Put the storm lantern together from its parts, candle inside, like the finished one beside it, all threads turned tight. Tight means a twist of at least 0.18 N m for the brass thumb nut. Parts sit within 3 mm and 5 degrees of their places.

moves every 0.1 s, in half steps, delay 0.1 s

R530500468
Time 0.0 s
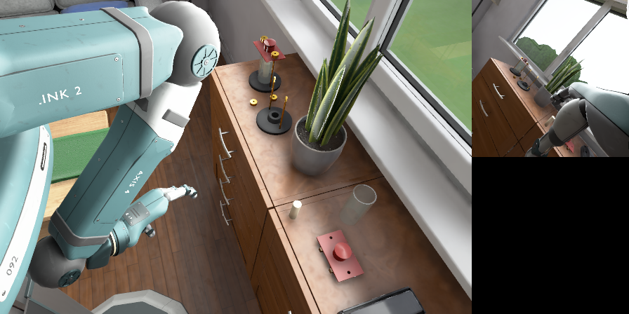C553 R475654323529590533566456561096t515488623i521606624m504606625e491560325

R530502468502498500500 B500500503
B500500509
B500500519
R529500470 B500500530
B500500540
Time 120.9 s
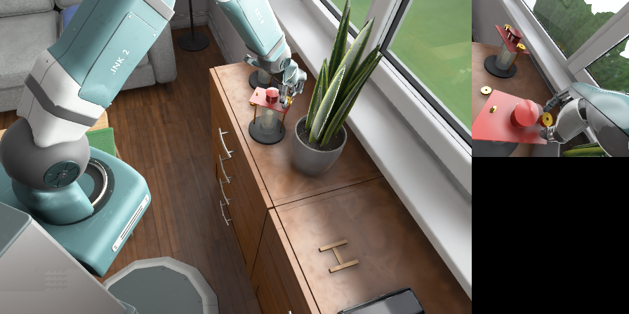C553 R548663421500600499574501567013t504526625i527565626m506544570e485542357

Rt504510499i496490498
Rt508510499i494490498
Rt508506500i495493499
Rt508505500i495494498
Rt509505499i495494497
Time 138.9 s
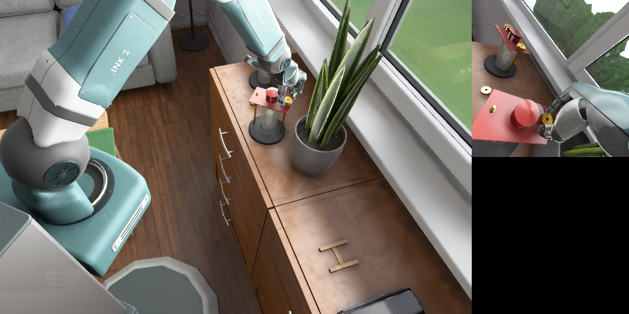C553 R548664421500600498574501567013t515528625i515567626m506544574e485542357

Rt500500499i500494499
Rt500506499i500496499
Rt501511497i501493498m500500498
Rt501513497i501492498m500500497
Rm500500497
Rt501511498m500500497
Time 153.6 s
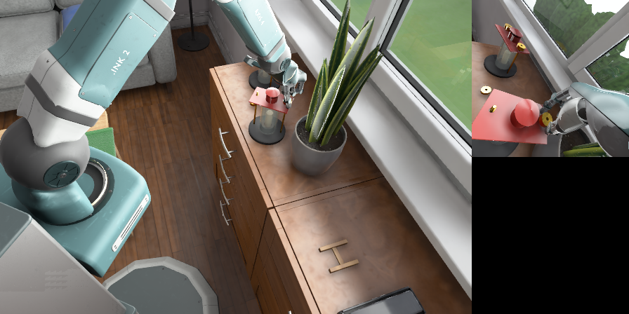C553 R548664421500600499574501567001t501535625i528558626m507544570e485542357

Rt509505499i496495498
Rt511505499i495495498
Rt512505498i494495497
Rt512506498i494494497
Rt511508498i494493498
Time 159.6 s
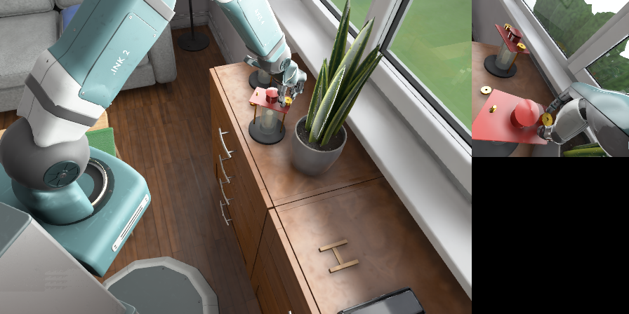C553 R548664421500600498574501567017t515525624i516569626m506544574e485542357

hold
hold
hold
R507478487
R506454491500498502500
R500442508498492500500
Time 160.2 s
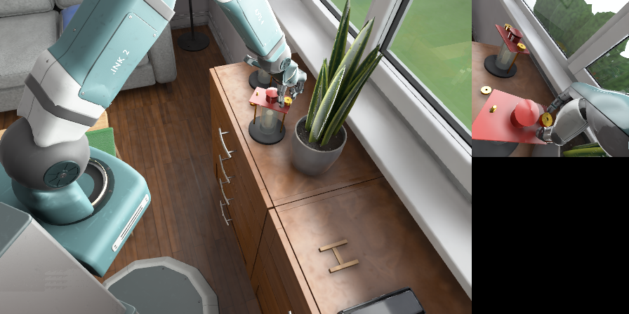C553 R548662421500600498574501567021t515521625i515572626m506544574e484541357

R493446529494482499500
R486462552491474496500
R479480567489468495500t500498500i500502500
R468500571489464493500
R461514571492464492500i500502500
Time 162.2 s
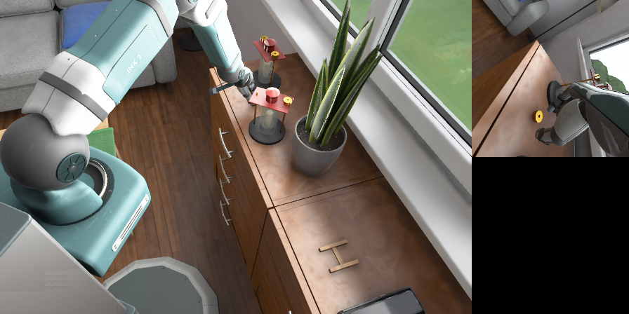C553 R524692453540591496505502600024t515520625i515574626m506544574e478566381

hold
R503500497
R502500498
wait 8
R509516506
R515532516
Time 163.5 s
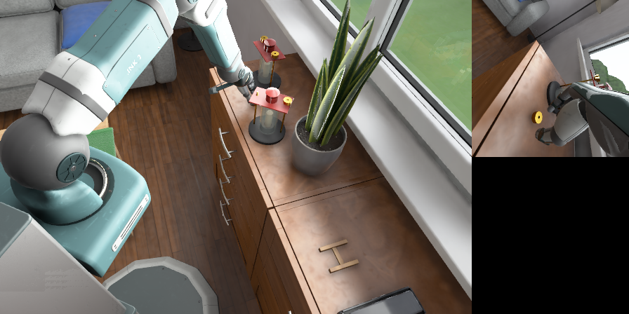C553 R524692454540592496505502600024t515520625i515574626m506544574e478566381

R514544511
R508542502
R503526495
hold
hold
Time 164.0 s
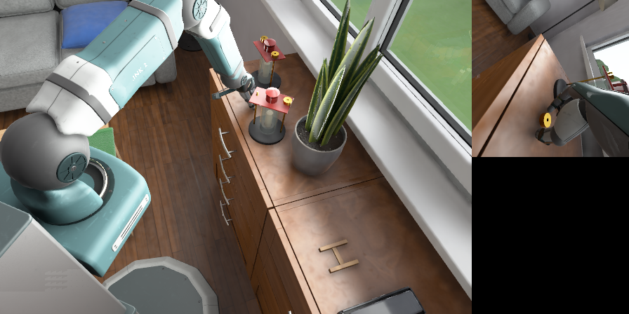C553 R525700457540592496505502600024t515519625i515574626m506544574e480575384

Rt500506500i500494500
hold
Rt500506500i500494500
Rt500505500i500494500
Rt500504500i500494500
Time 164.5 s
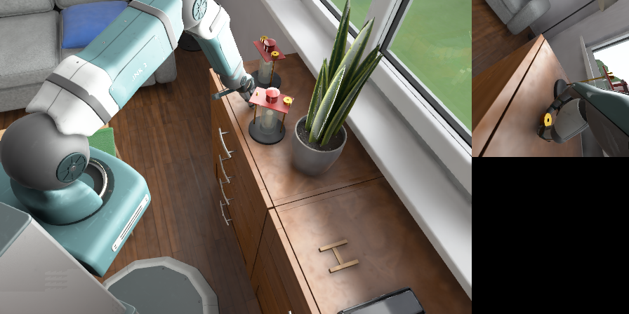C553 R525700457540592496505502600016t515525625i515569626m506544574e480575384

Rt500505500i500493500
Rt500505500i500493500
Rt500502499i500496499
Rt500506498i501493497m500500499
Rt501508498i502492497m500500497
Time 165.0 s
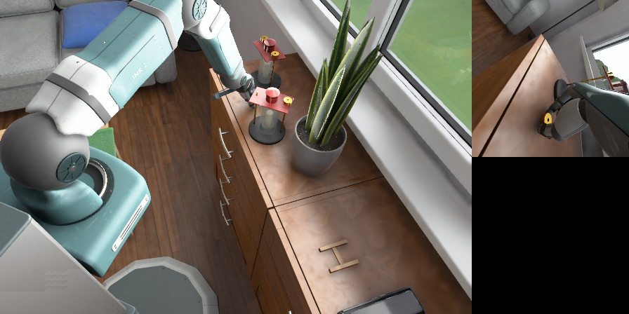C553 R525700457540592496505502600011t515528625i515564626m506544574e480575384

Rt501506499i501496499
Rm500500497
Rm500500497
R503492495t500505499m500500497
R503484495
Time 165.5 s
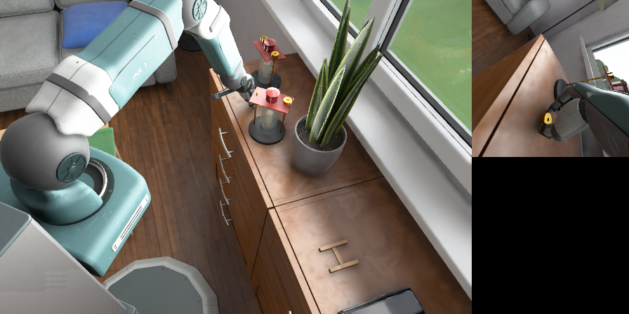C553 R525700457540592496505502600010t515528625i516564626m506544570e480575384

R503476495m500500498
R501478494
R503484495
hold
hold
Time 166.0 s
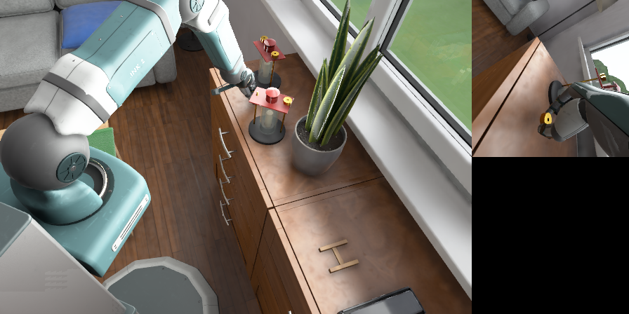C553 R525695457540592496505502600010t515528625i516564626m506544568e479571383

hold
R495478487
R486452479
R478426469t501505498i500494498m500500499
R473412463500498500500t501505499i500495499
R472402461
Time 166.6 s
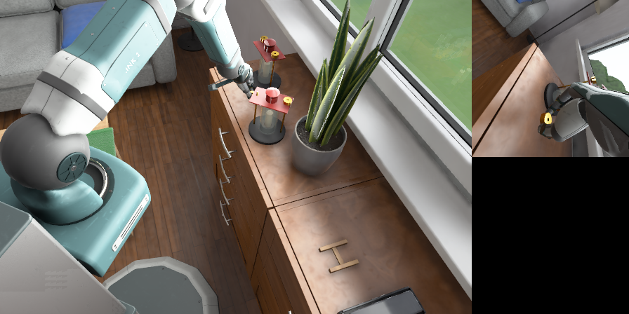C553 R522687454540592497505501600010t515528624i515564626m506544567e477562380

R475398457t501507498i501494498m500500499
R485400447500502502500t501508498i501492498m500500498
R501410441500504502500t501509498
R525436434500508500500i502491498m500501498
R542464430500512500500t501510498i502489497m500501498
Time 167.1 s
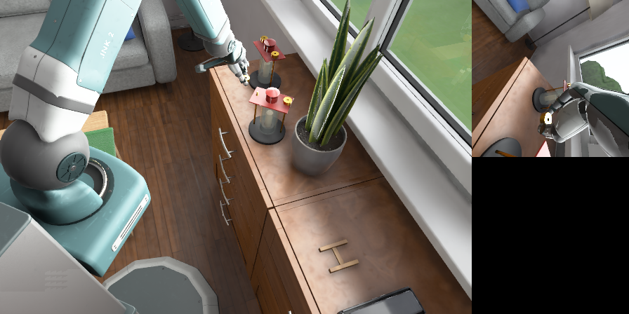C553 R516662443540592497506501600010t515529624i515563626m506544565e469539367

R547490435500514502500
R545502446500512502500t501510497
R530506466t501507498i501493498m500500499
R517502481t500504499i500496499m500499500
Rm500499502
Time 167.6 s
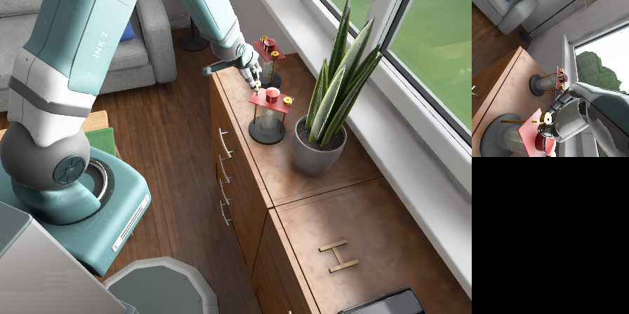C553 R524658430539592493515501599010t515529624i516563626m506545563e471534360

Rm500499503
hold
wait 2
R506502491500500500500
hold
hold
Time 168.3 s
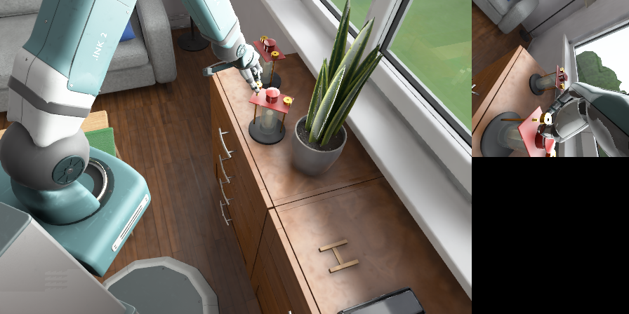C553 R525658430539592492515502599010t515528624i515564626m506544566e471534360

hold
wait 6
R508504494
R508508494
R508510494
R506508493
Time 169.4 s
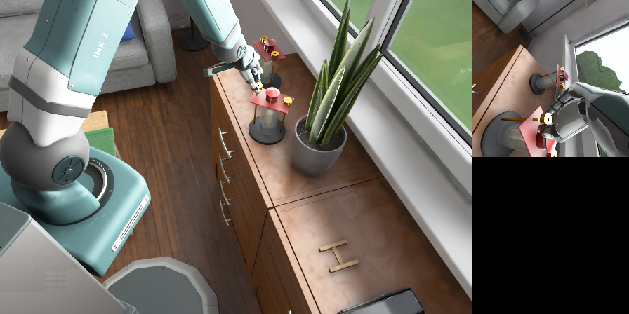C553 R525659430539592492515502599010t515528624i515564626m506544566e472535360

R506508491
R506508491
R506508491
R506506493
R506504493
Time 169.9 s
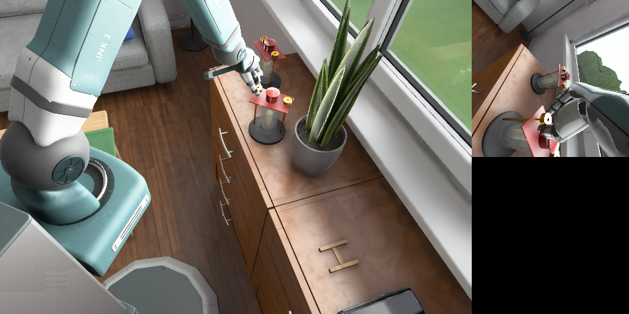C553 R525661430539592492515502599010t515528624i515564626m506544566e472536361

R506504493
R506504493
R506506493
R506506493
R506508491
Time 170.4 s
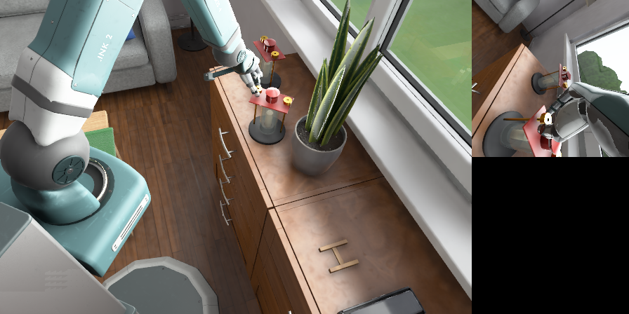C553 R525662430539592492515502599010t515528624i515564626m506544566e473537362

R506508491
R506508493
hold
hold
Rm500500501
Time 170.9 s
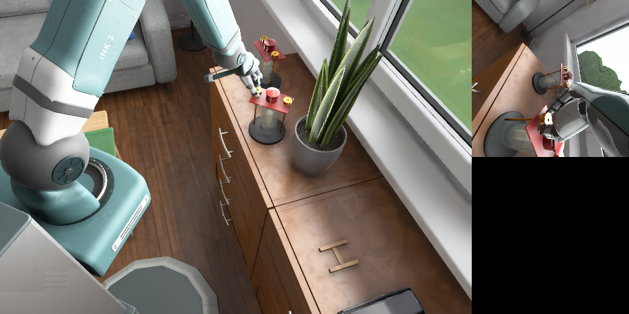C553 R525663430539592492515502599011t515528625i515564626m507544566e473538362

Rt500502500i500498500
Rt500499500i500501500m500500499
Rt500497500i500503500m500500499
Rt500495500i500505500
R506502491t500495500i500506500m500499503
Rt500498500i500504500m500500505
Rm500500504
R506500493m500500505
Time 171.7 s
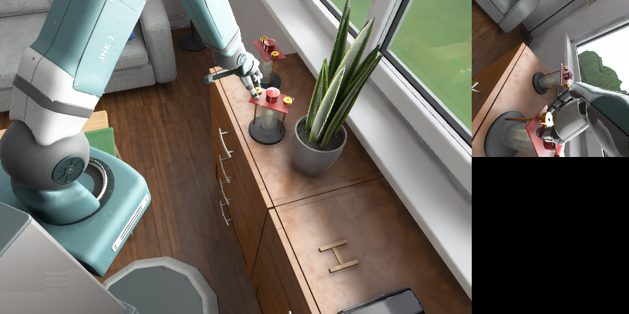C553 R525663430539592492515502599019t515523624i515570626m507543569e473538362

R506500493503506507500i500499500m500500504
R508500494505516513500m500500502
R510498492507520516500m500500502
R510500492507520516500
R508498492507520516500
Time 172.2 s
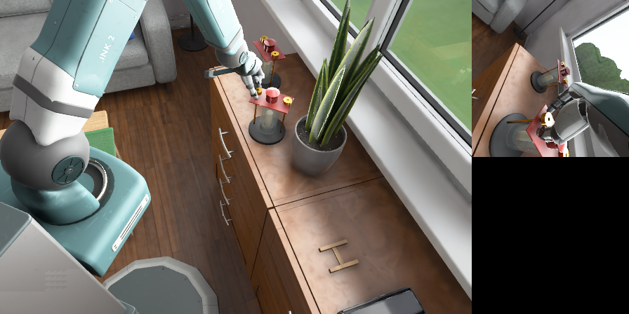C553 R525663430531595492526500597018t515523624i515570626m507543573e474538362

R508500492509520516500
R510498492509520514500
R510500492507520516500
R510500492507520516500
R508500492507520516500
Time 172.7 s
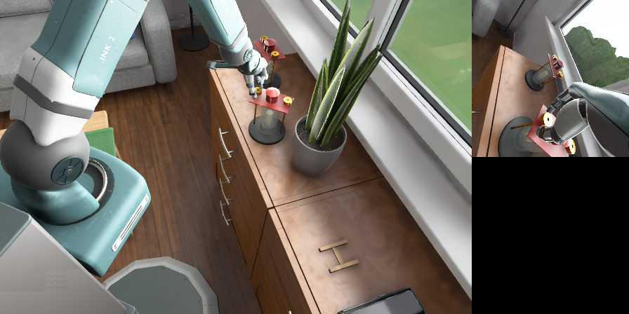C553 R525663430516598493544499590018t515523624i515570626m507543574e474538361

R508500492507522514500
R508498492507522514500
R510500490507522514500
R510500490507520514500
R508500492504512509500
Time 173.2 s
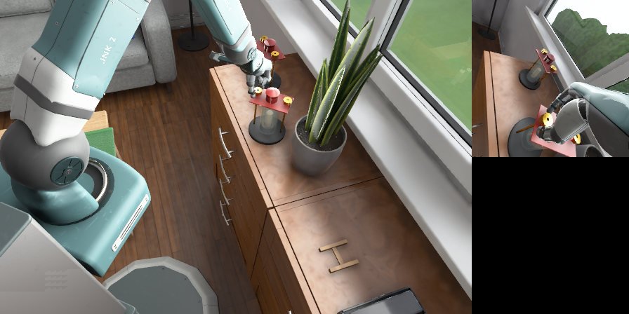C553 R525663430502600497560501580018t515523624i515570626m507543574e475538361

R506500491501504504500
hold
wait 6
Rt500504500i500494500
Rt500505500i500493500
Rt500505500i500493500
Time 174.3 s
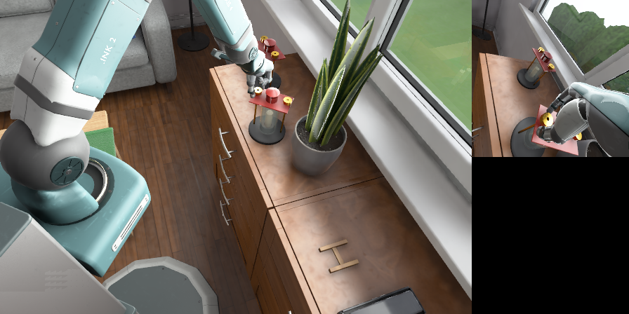C553 R525663430499600498563502577017t515524624i515569626m507543574e475538361

Rt500505500i500497499
Rt500501500i500495499
Rt500505499i501491498m500501499
Rt501508498i502488497m500500497
hold
Rm500500497
Rt500507498m500500497
Rm500500497
Ri501490497m500500497
hold
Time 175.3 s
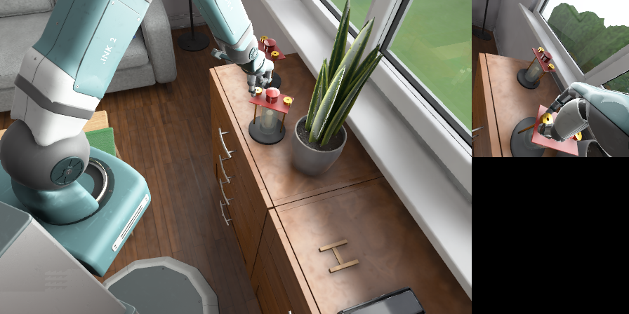C553 R526663430499600498563502577010t515528624i515564626m507543569e475538361

Rm500500497
hold
Rm500500497
hold
hold
Rm500501498
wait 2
Rt501505499i501495499m500499502
Rt500497500i500503500m500499503
Rt499495500i501505500m500499504
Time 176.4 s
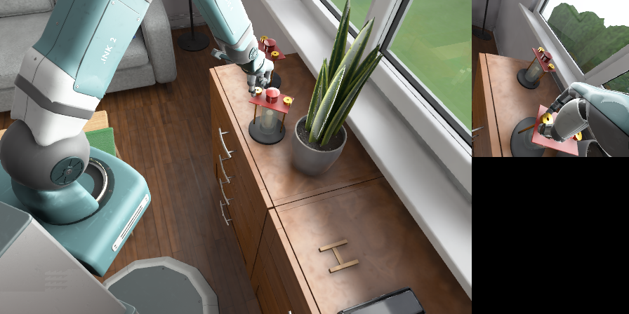C553 R526663430499600498563502577011t515528624i515564626m507544563e475538361

Rt494496500i505503500
Rt488500500i511499500m500500502
Rt485506500i514494500m500500502
Rt488508500i511492500
Rt496509500i505492499m500500502
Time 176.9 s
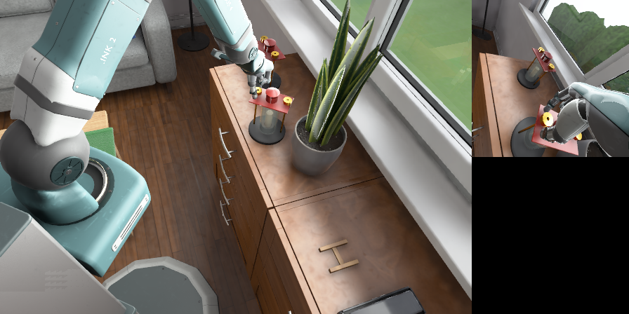C553 R525663430499600498563502577014t505526625i526566626m507543567e475538361

Rt504510499i498491498
Rt507510499i494490498
Rt508506500i495493499
Rt508505500i496495499m500500501
Rt509505499i496495498
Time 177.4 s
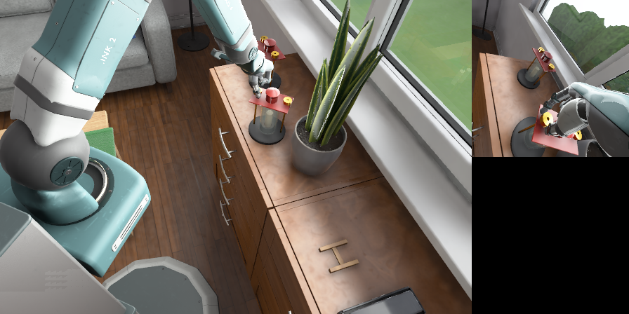C553 R525663430499600498563502577001t501534624i528557626m507543569e475538361

Rt509505499i495496498
Rt510505498i494496497
Rt510506498i493495497
Rt510507498i493494498
Rt509508498i494493498
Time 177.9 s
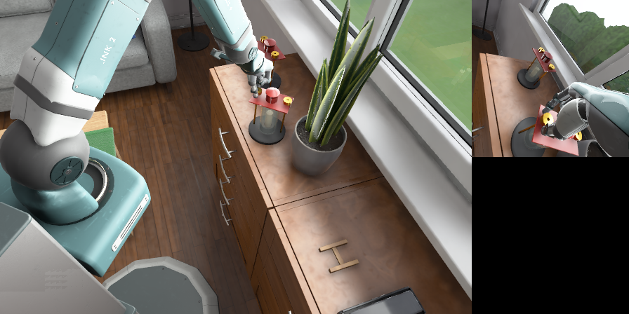C553 R525663430499600498563502577007t508530625i523562626m507543570e475538361

hold
Rt502499499i497501499
Rt501496499i499504499
Rt500495500i500505500
Rt496497500i503503500
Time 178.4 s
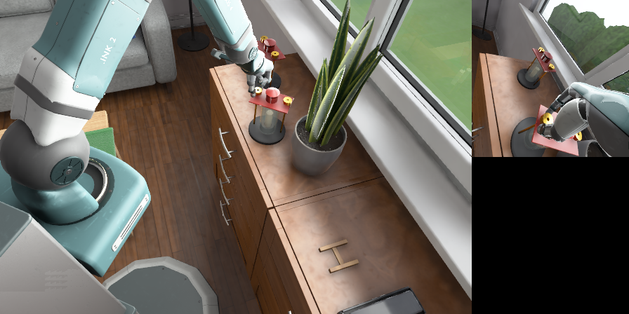C553 R525663430499600498563502577012t516527624i515565626m507543570e475538361

Rt490500500i509500500
Rt485505500i513496500
Rt486507500i513493500
Rt493508500i507493500
Rt501509499i500491499
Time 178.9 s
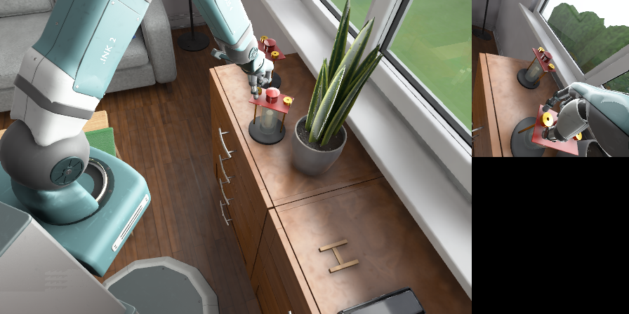C553 R525663430499600498563502577012t501527625i528565626m507543570e475538361

Rt507510499i495490498
Rt507510499i494490498
Rt508505500i496495499
Ri496495498
Rt509504499i495496498
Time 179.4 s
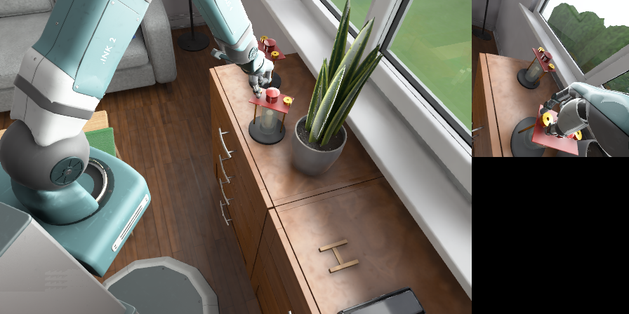C553 R525663430499600498563502577001t501534624i528557626m507543570e475538361

Rt510505499i494496498
Rt511505498i494495498
Rt511506498i494495498
Rt510507497i494494497
Rt509508497
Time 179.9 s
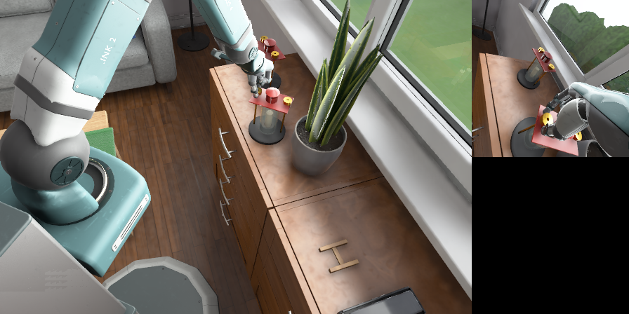C553 R525663430499600498563502577008t509530625i521562626m507543570e475538361

Rt507509498
R506500491t502497500i498503500
Rt501494500i499505500
Rt499495500i501505500
Rt494498500i507502500
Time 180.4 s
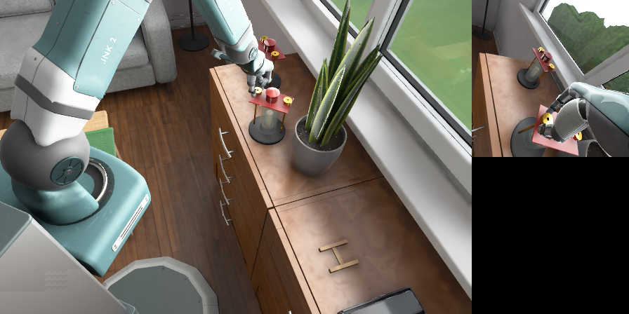C553 R525663430499600498563502577013t515527624i515566626m507543570e475538361

Rt487503500i512498500
Rt485506500i514494500
Rt490508500i510493500
Rt498508500i503492500
Rt505510500i497490499
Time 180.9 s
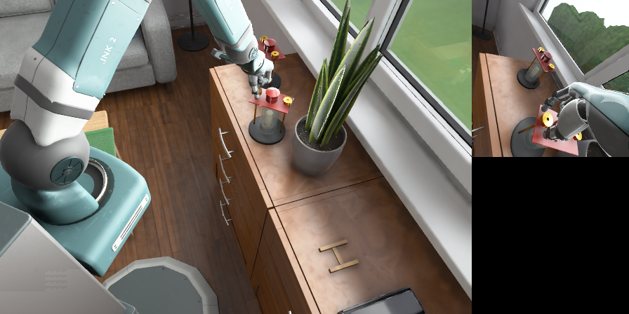C553 R525663430499600498563502577009t500529624i530563626m507543570e475538361

Rt508510499i494489498
Rt508506500i495493498
Ri496495498
Rt508504499i495496498
Rt509504499i495496498
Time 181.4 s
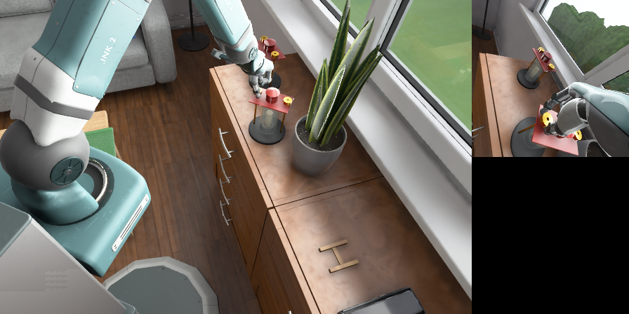C553 R525663430499600498563502577001t502534625i527557626m507543570e475538361

Rt510505498i494496497
Rt511506498i494495497
Rt511507498i494494498
Rt510507498i495493498
Rt508508498i496492498
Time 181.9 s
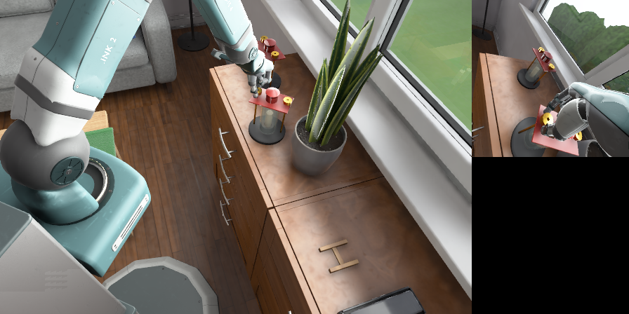C553 R525663430499600498563502577008t510530625i520563626m507543570e475538361

Rt504498500i497501500
Rt502495500i499504500
Ri500505500
Rt496497500i505503500
Rt489501500i510500500
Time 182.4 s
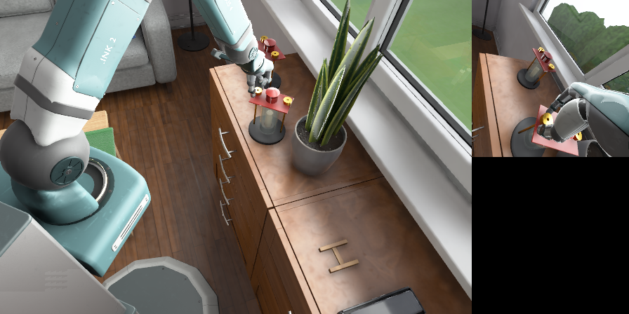C553 R525663430499600498563502577015t515525625i515567626m507543570e475538361

Rt485505500i514495500
Rt486507500i512493500
Rt494508499i505492499
Rt502510499i498491498
Rt508511499i495490498
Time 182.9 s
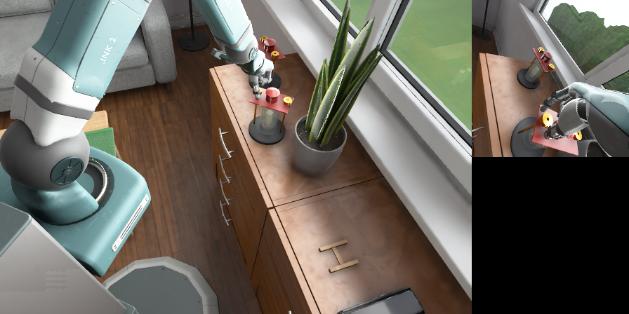C553 R525663430499600498563502577007t498530625i531562626m507543570e475538361

Rt509506500i495493499
hold
Rt508504499i496495498
Rt509504499i495495498
Rt510504498i494496497
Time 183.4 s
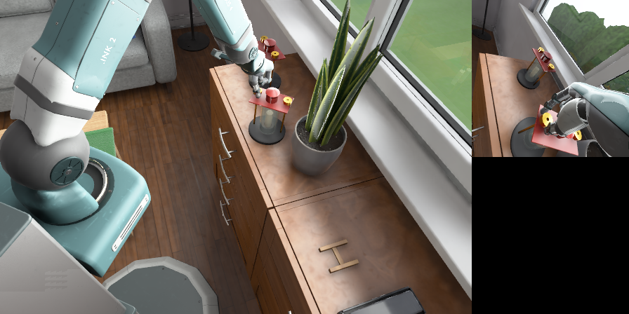C553 R525663430499600498563502577002t502534625i527558626m507543570e475538361

Rt511505498i494495497
Rt511506498i494495497
Rt511507498i495493498
Ri495492498
Rt505499500i496501500
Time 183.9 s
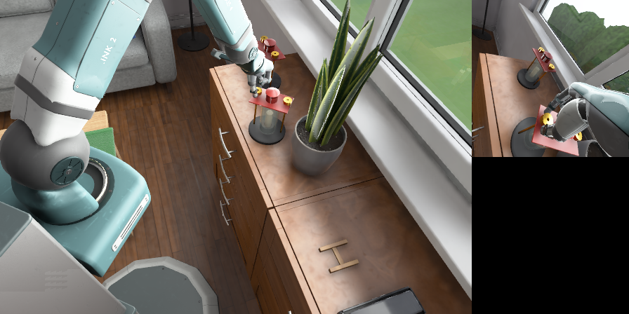C553 R525663430499600498563502577009t511529624i519563626m507543570e475538361

Rt503497500i498503500
Rt501495500i499505500
Rt498496500i502504500
Rt492499500i508501500
Rt486503500i513496500
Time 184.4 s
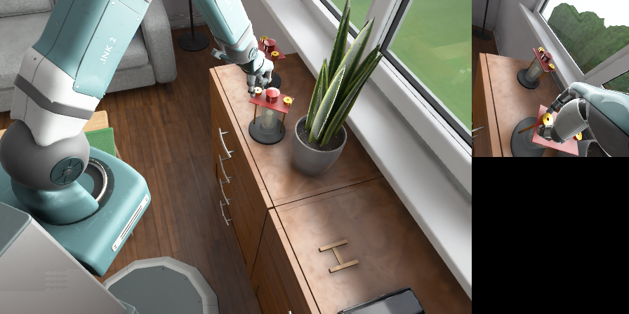C553 R525663430499600498563502577016t515525624i515568626m507543570e475538361

Rt485507500i514493500
Rt491508500i509492500
Rt499509500i501492499
Rt506510499i496490498
Rt508510499i494490497
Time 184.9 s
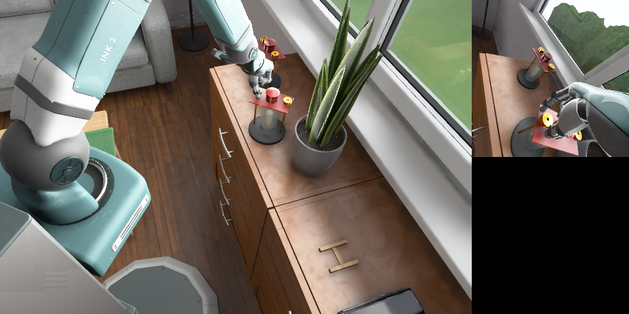C553 R525663430499600498563502577005t499532625i531560626m507543570e475538361

Rt508505499i496494498
Ri496495498
Rt509504499i495495498
Rt509504499i494496498
Rt511505499i494496498
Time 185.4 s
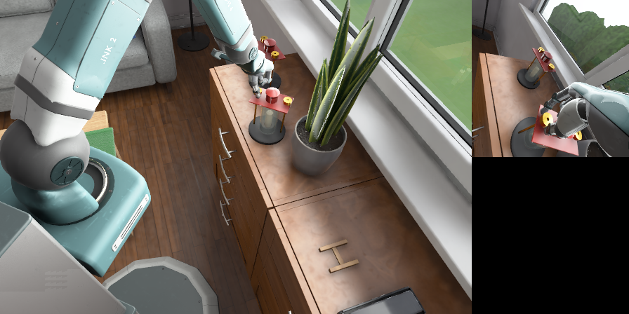C553 R525663430499600498563502577003t503533624i527558626m507543570e475538361

Rt511506498i493495497
Rt511507498i494494498
Rt510508498i495493498
Rt508509498
Rt504498500i498502500
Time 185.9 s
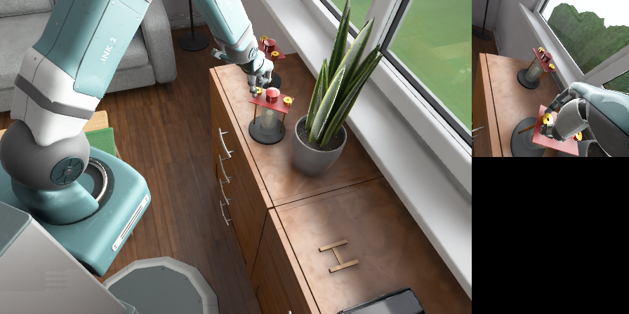C553 R525663430499600498563502577009t512529625i517564626m507543570e475538361

Rt502495500i499504500
Rt500495500i500504500
Rt494497500i505502500
Rt488501500i511499500
Rt485506500i514495500
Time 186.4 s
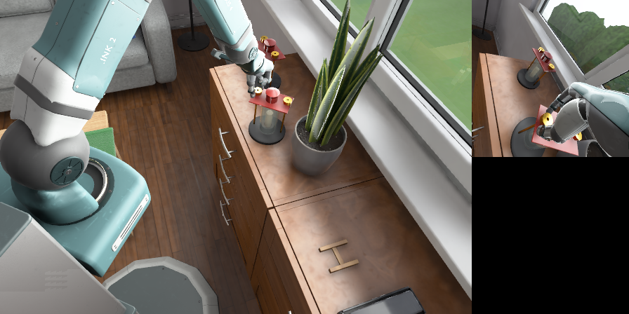C553 R525663430499600498563502577016t514524625i517568626m507543570e475538361

Rt488508500i511493500
Rt495509499i504492499
Rt504510499i498491498
Rt508510499i495490498
Rt508506500
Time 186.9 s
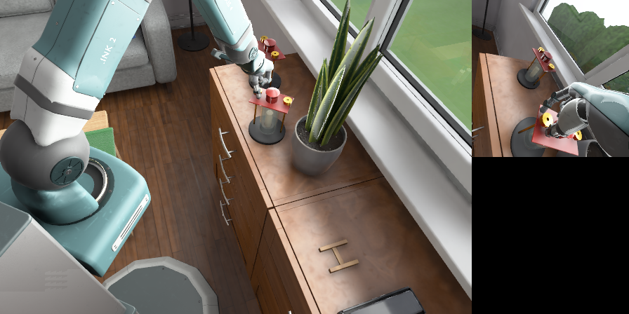C553 R525663430499600498563502577002t500534624i530559625m507543570e475538361

Rt508505500i496494499
Rt508504499i495495498
Rt509504499i494496498
Rt511504498i494496497
R506502491t511505498i493495497
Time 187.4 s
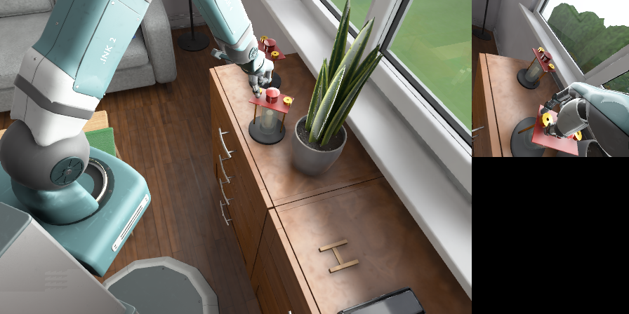C553 R525663430499600498563502577004t503533624i526559626m507543570e475538361

Rt511506498i494494497
Rt510508498i494493498
Rt509509498
Rt504499500i497501500
Rt503496500i499504500
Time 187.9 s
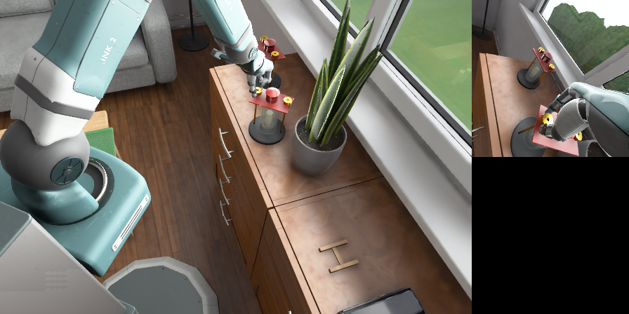C553 R525663430499600498563502577010t513529624i516564626m507543570e475538361

Rt501495500i500505500
Rt497496500i503503500
Rt491500500i509500500
Rt486504500i514496500
Rt486507500i513493500
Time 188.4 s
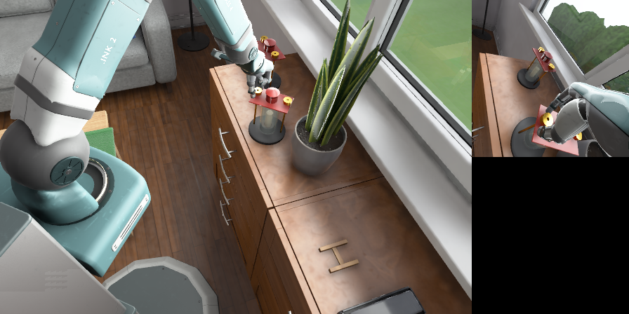C553 R525663430499600498563502577017t512524625i519568626m507543570e475538361

Rt492508500i507492500
Rt500509500i499491499
Rt507511499i495490498
Rt508510499i495491497
Rt508505499i496494498
